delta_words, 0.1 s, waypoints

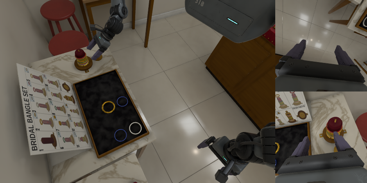R -232 694 641, -67 67 -32, -43 0 90, 77. L 302 601 68, -5 100 1, -59 -3 81, 94. Base. Camera 829, 4 87 49, 100 -5 0

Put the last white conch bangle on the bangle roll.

R right 30 down 7 near 43 ccw 3 L up 1 B500500501
